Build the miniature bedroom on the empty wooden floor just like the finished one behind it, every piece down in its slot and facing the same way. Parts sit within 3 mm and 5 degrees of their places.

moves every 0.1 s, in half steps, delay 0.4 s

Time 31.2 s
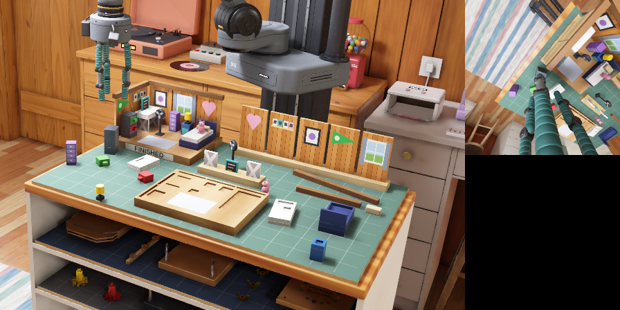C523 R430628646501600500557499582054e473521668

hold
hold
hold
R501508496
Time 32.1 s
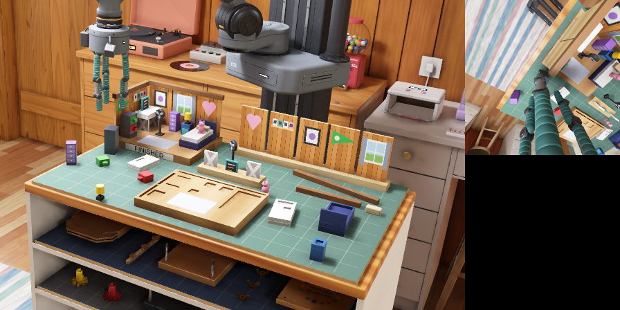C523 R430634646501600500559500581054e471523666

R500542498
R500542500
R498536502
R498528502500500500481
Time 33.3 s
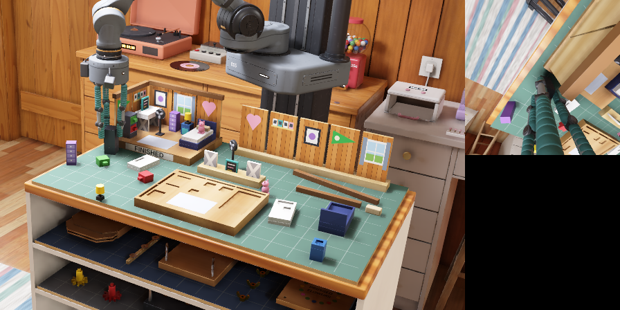C523 R430652645501600500559499581039e463532661

R500468500
R504454497500496500500
R515450473498468500500
R531456448498438498500
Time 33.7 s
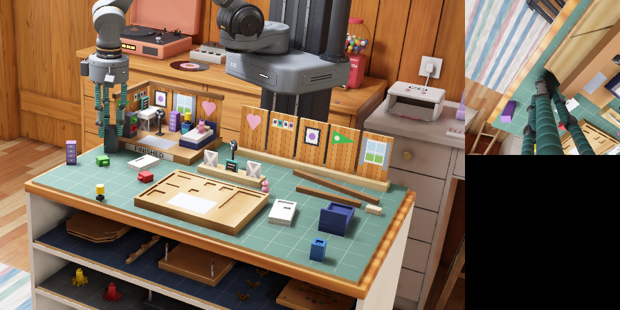C523 R430651645500600500559499581039e464531662

R540472430498422498500
R544490425498416500500
R542498426496414501500
R541500424496412501500
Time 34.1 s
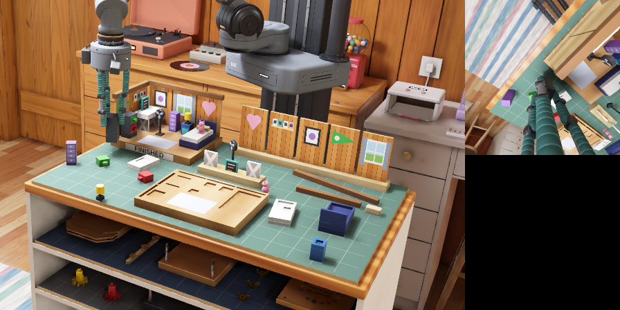C523 R433641640501600499539500592039e470526662

R544500425496412501500
R544500425496414501500
R544500425496414501500
R542500426494412501500
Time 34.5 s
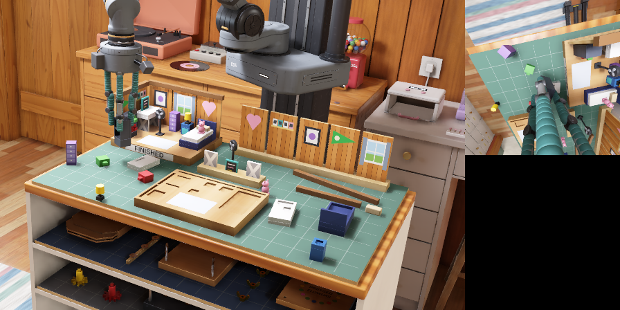C523 R442639623501600498475502597039e476526654

R542500426494412501500
R542500426494414503500
R543500423494414503500
R543502423494412503500
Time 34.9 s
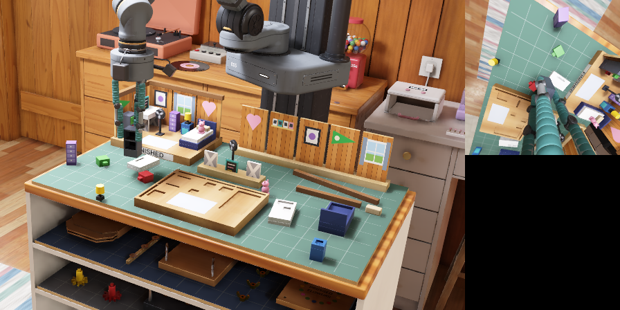C523 R452639607502600497420504561039e480528646

R542504426494414503500
R540508430492418503500
R534514441492432503500
R524518455494448503500
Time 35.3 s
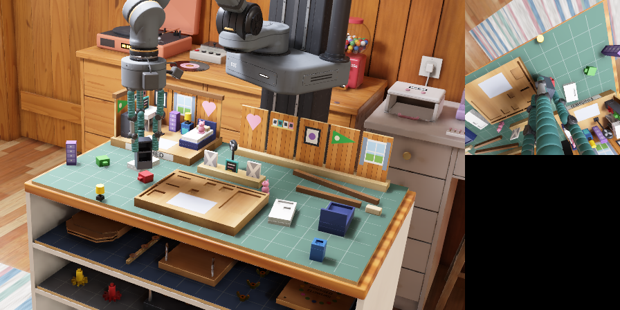C523 R461640591503600495400503499039e484533638

R514518473496468503500
R506518487498484502500
R503512495
hold
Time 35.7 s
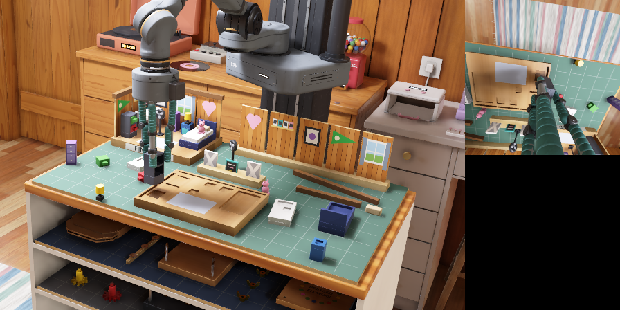C523 R469642578504600493414500450039e487540631

hold
hold
hold
R498504502500500498500
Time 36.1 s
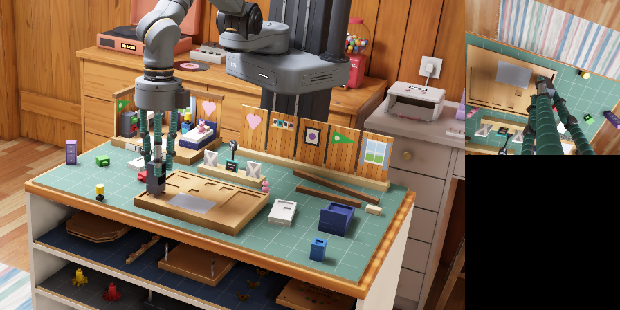C523 R470645576504600493417499444039e487542629

R499508504500498498500
R499510504
R500508502
hold
R498502502
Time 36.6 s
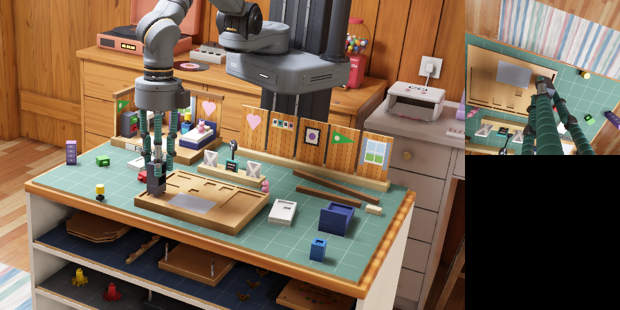C523 R470646577505600493418500443039e486542629

R499500504
R499500504
R500502502502500502500
R500504500507500503500
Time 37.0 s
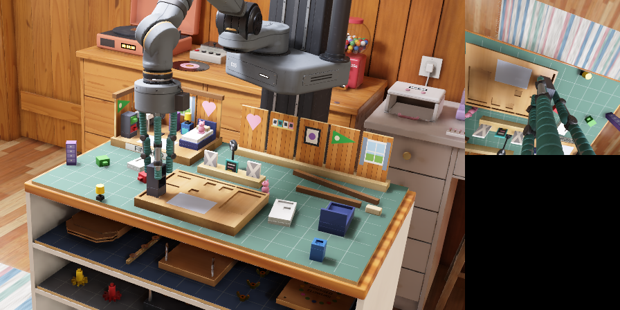C523 R470647577504600493418499443039e486542629

R501506496511500502500
R501506496511500504500
R502508498
R502506498503500504500
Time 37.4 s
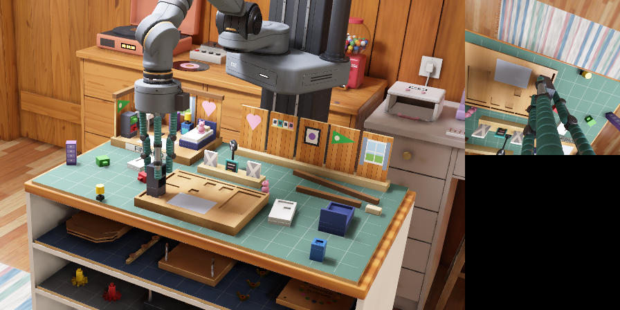C523 R470647577504600494418500443039e487543628

hold
hold
hold
R500502500500500500510
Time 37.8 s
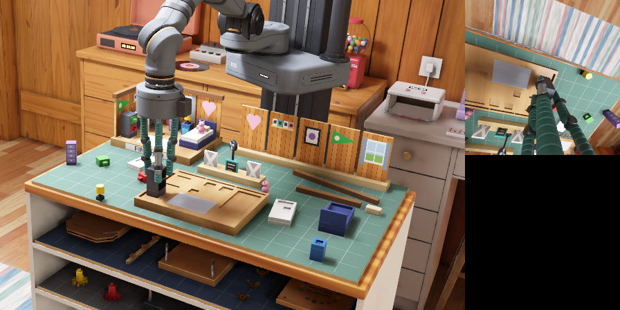C523 R470648576501600500418501443039e488546625

hold
hold
hold
R500494500
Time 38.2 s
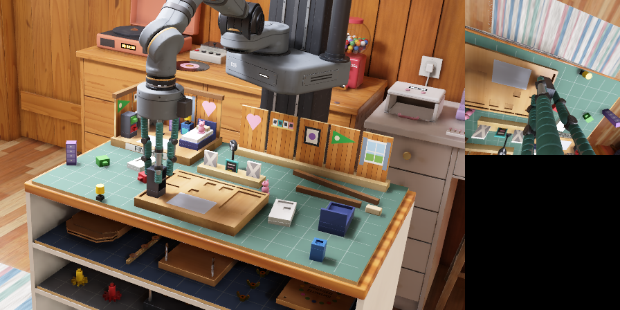C523 R470649576501600500418501443041e488547625

R500488500
R500478500
R500464500
R484454513500504500492
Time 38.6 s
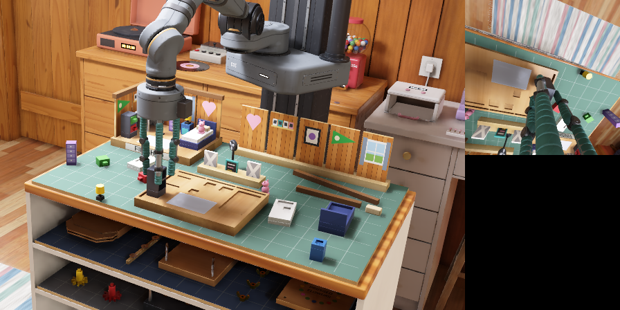C523 R470648576501600500418501443049e489547625

R458456536500512500500
R433470557502516500500
R418488565502518500500
R415504568500520500500
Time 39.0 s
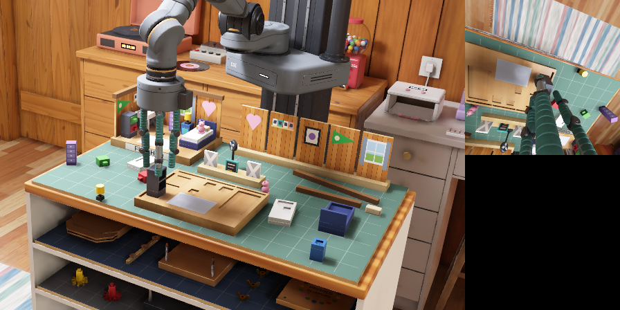C523 R469641577501600500417501444048e489543628

R415510568500520500500
R417510570502520500500
R415508570502520500500
R415508568500518500500
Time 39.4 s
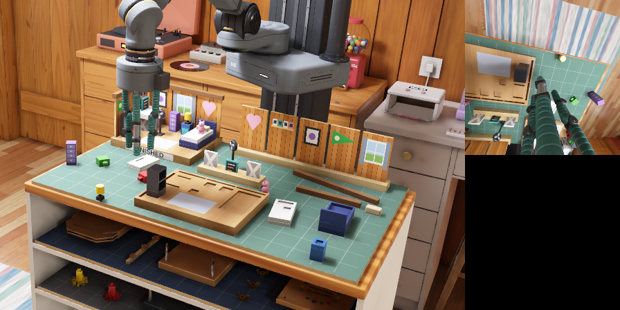C523 R452638590501600500410501456041e479538637

R415508568500520502500
R417510568500520502500
R420514565500518502500
R433520555502516500500
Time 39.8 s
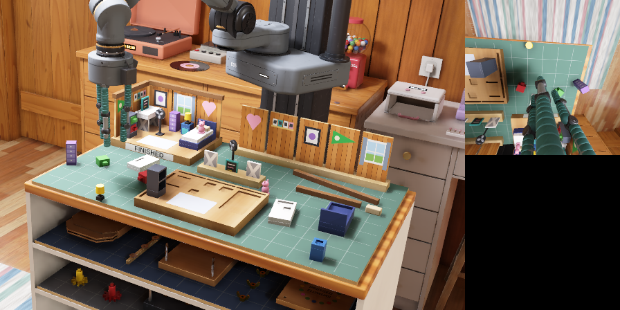C523 R434640605501600500405501469041e467538645

R448522540500512500500
R470522524500506502500
R486522513500504502500
R495516505
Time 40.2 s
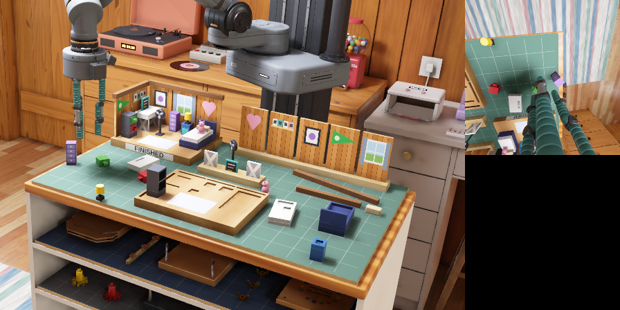C523 R417643619501600500402501483041e457541653

R496508503
hold
hold
hold
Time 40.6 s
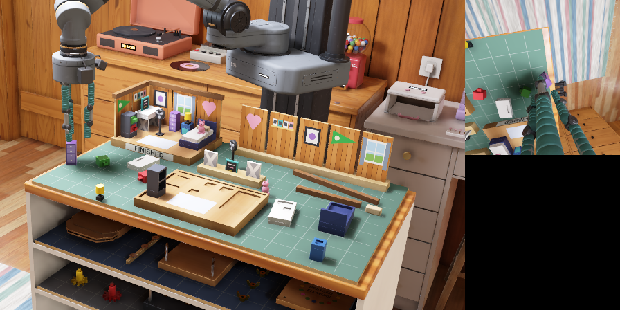C523 R413647622501600500401501486041e453544654

hold
R502508498
R502516498
R502524500
R502530500
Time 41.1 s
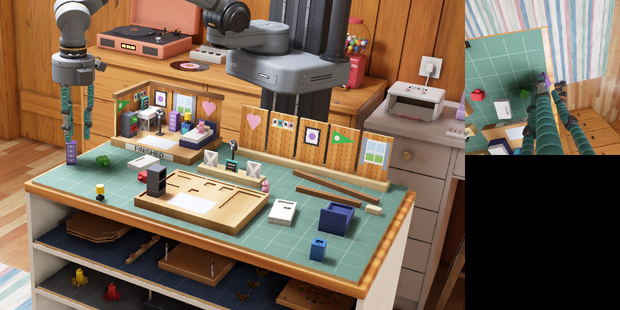C523 R413647623500600500401500486041e453544654

R500528500
R500520500500498500481
R498510500
R500504500500500500500
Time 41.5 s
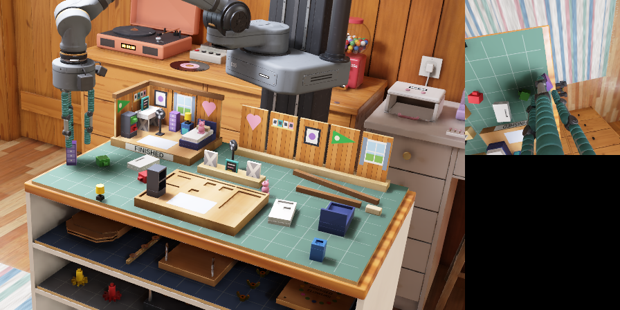C523 R413652622500600500401500486041e452546653

hold
hold
hold
R500498500
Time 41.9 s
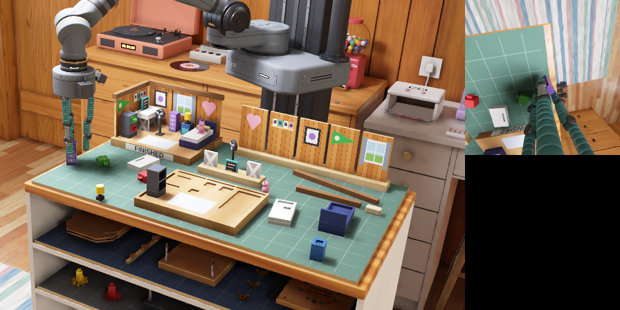C523 R413655623501600501401501486028e451548653

R500488500500500500506
R506476497500502500500
R531464490500506500500
R560460481498510498500
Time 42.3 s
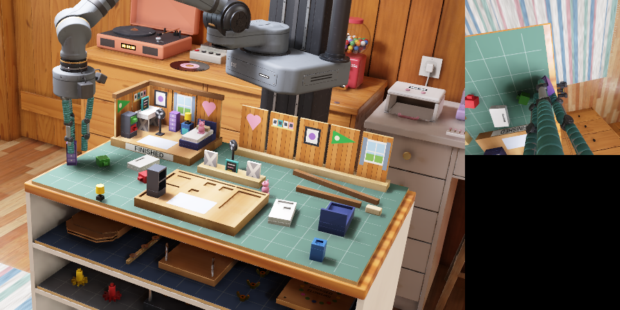C523 R413655622501600501401501486026e452548653

R585470473498514498500
R596484467498518498500e565458476
R600492466497520496500
R602494466497520496500
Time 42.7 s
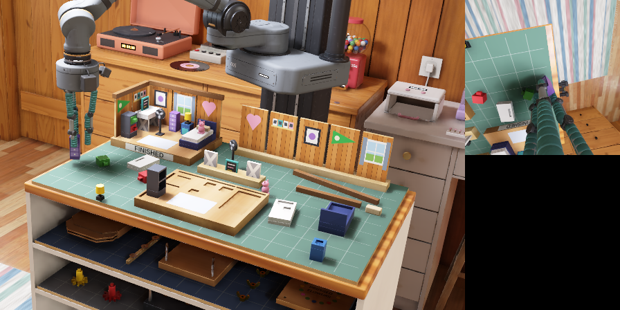C523 R419648620501600499401500490026e457541653

R600494468497518496500
R600496468497518496500
R600496466497520496500
R602496466495520497500
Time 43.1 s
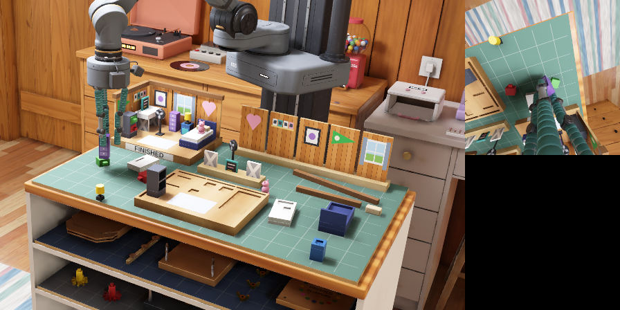C523 R440646613501600497400501504026e471533648

R602494468495518497500
R600494468497518496500
R600494466497518496500
R600496466497518496500
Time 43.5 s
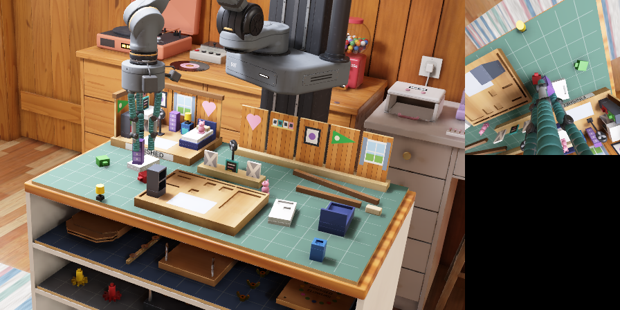C523 R462645606502600494402503519026e484527644

R596500469497518496500
R588504470497518496500
R569510478497514496500
R548516483497510496500
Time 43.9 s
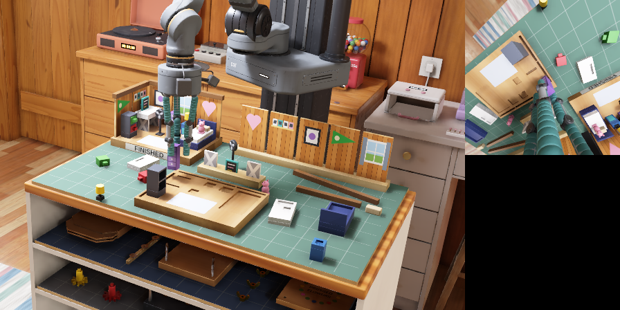C523 R484643599503600491406505532026e499524640

R527518491
R513518496
hold
hold
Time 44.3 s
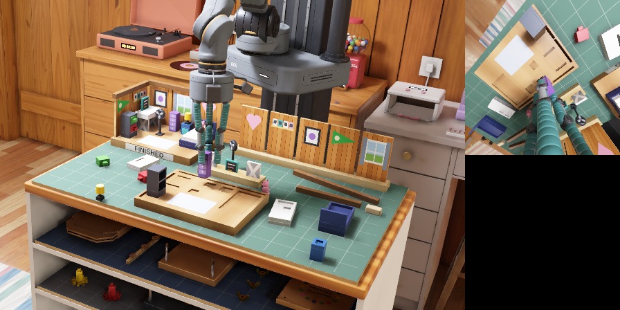C523 R500645594503599490410508542026e508525636

R500500500
hold
hold
hold
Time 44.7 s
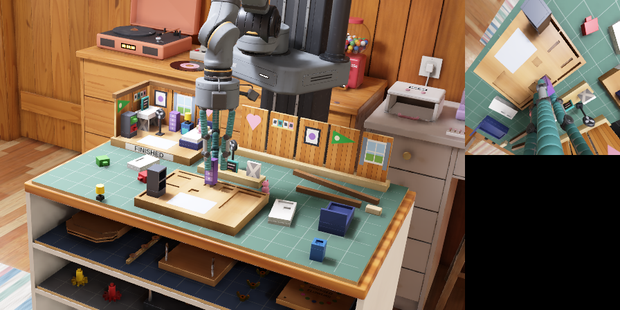C523 R501648593504599489410508543026e509526634

R498502500
R496504501500498502500
R498506500
R500506500
R500504502
R498502502
